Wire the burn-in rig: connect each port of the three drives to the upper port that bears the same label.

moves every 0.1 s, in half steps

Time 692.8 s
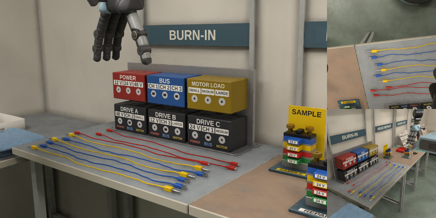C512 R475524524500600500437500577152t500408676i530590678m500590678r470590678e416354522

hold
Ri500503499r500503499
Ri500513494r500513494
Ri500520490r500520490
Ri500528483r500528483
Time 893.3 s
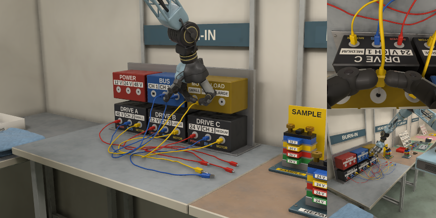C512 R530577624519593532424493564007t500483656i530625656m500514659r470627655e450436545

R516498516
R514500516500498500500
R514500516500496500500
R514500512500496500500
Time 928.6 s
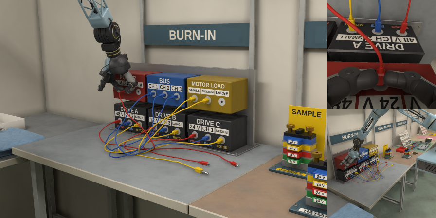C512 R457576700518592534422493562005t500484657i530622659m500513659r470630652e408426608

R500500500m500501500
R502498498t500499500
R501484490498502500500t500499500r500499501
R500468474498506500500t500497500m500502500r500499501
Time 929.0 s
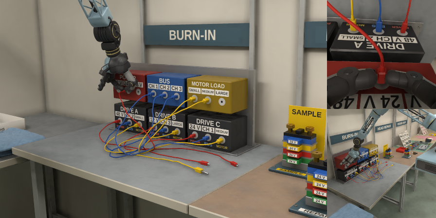C512 R457574698519592533422493563010t500482657i530622659m500515660r470627654e407425607

R503460447500514500500t500496500m500503499r500499502
R509464422500520502500t500497500m500503499r500500501
R517472407500528502500i500501499m500503500r500499501
R524480398500532500500t500499501i500502498r500499501
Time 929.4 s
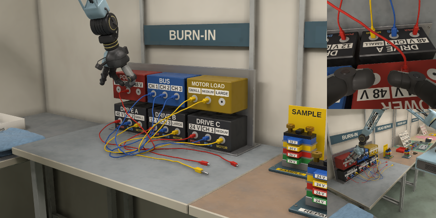C512 R459568682523592530434492575016t500479657i530622660m500518659r470626655e403414602

R524488394500534500500m500501501r500499501
R525492391498534500500i500503497
R529498389498536500500i500504496
R533500392498536500500
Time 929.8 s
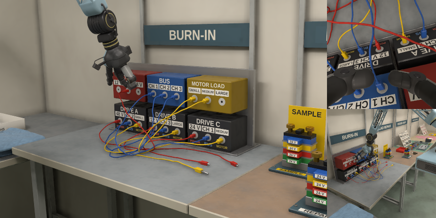C512 R465566659530592524454492589018t500478658i530621660m500519660r470625657e398406599

R536502394498536500500
R542500397500538500500i500505496
R546500399500540500500i500503497
R551500404498540500500i500503497
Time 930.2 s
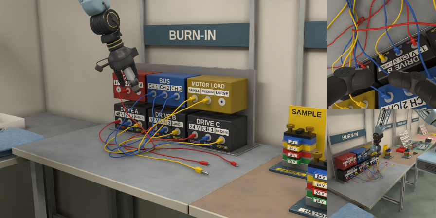C512 R474566638535592515480492598018t500478658i530624658m500519660r470625657e397403596

R556500409498538500500i500501499
R558500411498538500500
R563500413500538500500
R565500418500540500500
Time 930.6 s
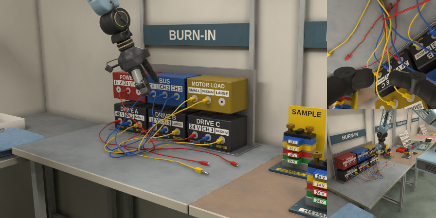C512 R486566620538593505507491599018t500478658i530625657m500519660r470625657e401404595

R570500424500540500500
R572500425498538500500e518526512
R575500427498538498500e520530513
R575500431500538498500e526534511
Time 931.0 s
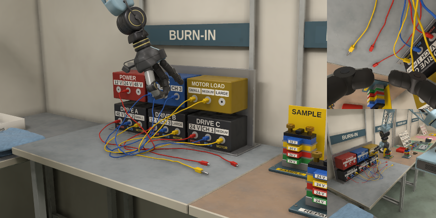C512 R502566604538592494535492593018t500478658i530625657m500519660r470625657e406409595

R577500433500538498500
R580502434500538500500
R582506438500538500500
R587508441500540498500
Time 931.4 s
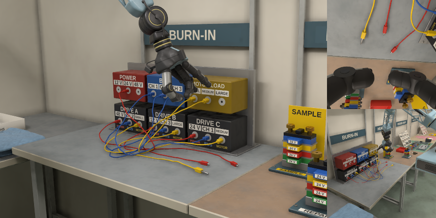C512 R518567591534593484559492580018t500478658i530625657m500519660r470625657e413417596

R591514443500540498500
R592520451500538500500
R596532462500534500500
R598544478500530498500
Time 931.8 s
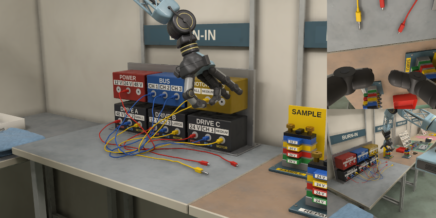C512 R538572581528593476578492561018t500478658i530625657m500519660r470625657e425434596

R590560506500524498500
R579572527500516498500
R565584535500508498500
R553592533501504496500
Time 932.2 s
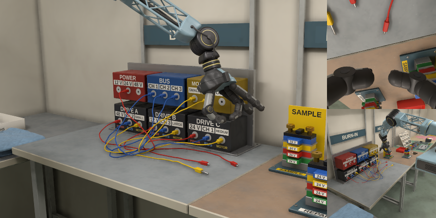C512 R553588586525593472585493552018t500478658i530625657m500519660r470625657e436460594

R531596520501502496500e523610495
R514594510
R503584504
R500570500
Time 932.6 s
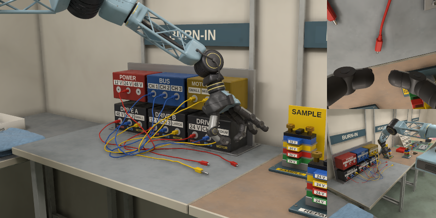C512 R556606588526592472586492551018t500478658i530625657m500519660r470625657e440480592

R500554500
R500540502
R498522500
hold
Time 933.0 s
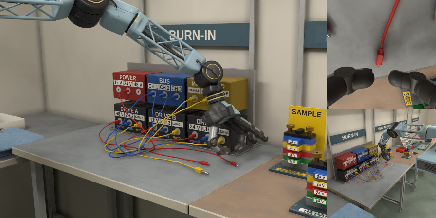C512 R556613588526592472585491552018t500478658i530625657m500519660r470625657e441487591

R500498500
hold
R500502500
R500514500
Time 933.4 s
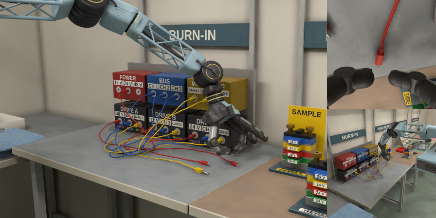C512 R556613588527592472585491552018t500478658i530625657m500519660r470625657e441487591

R502526500500498500500
R502538500500496500500
R502540500
R502534500500498500500
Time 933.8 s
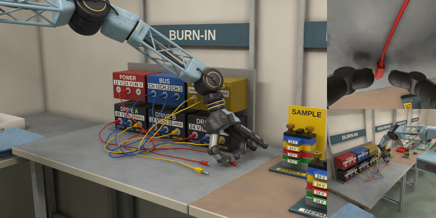C512 R556621588527592473584491553018t500478658i530625657m500519660r470625657e441493589

R500524500
R500512500
hold
hold
Rt500501501m500498500
